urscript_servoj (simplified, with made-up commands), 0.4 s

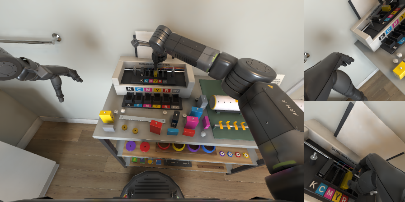R joints 86 11 -81 66 50 -75 61, 645 -21 160, 2 1 -100, 100 -7 2, 9, tips 16 30 124, 15 64 125, 6 44 74, -10 41 66, -21 39 60. L joints 42 74 -27 118 72 -74 22, 439 342 193, 0 0 -100, -97 25 0, 96, tips 15 12 123, 21 -106 124, 4 -106 125, -13 -107 122, -28 -104 102. Torso joints 317. Base. Head 0 50. Camera 81 2 562, 62 0 -78, 0 -100 0
right: servoj([1.5042, 0.1885, -1.4166, 1.1457, 0.8642, -1.3025, 1.0665])
right: rq_move(231)
right: set_thumb([0.016, 0.030, 0.124])
right: set_index([0.015, 0.064, 0.125])
right: set_middle([0.006, 0.044, 0.074])
right: set_ring([-0.010, 0.041, 0.066])
right: set_little([-0.021, 0.039, 0.060])
left: servoj([0.7351, 1.2836, -0.4660, 2.0580, 1.2581, -1.2975, 0.3759])
left: rq_move(0)
left: set_thumb([0.015, 0.012, 0.123])
left: set_index([0.021, -0.106, 0.124])
left: set_middle([0.004, -0.106, 0.125])
left: set_ring([-0.013, -0.107, 0.122])
left: set_little([-0.028, -0.104, 0.102])
set_torso([0.317])
set_base([0.000, 0.000, 0.0000])
set_head([0.0008, 0.8728])

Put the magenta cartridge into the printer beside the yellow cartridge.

right: servoj([1.4692, 0.4378, -1.4169, 1.5458, 0.8463, -1.3942, 1.1872])
right: rq_move(150)
right: set_thumb([0.015, 0.009, 0.124])
right: set_index([0.015, 0.084, 0.125])
left: servoj([0.7314, 1.2848, -0.4667, 2.0604, 1.2560, -1.2943, 0.3779])
set_torso([0.318])
set_base([0.000, 0.000, -0.0001])
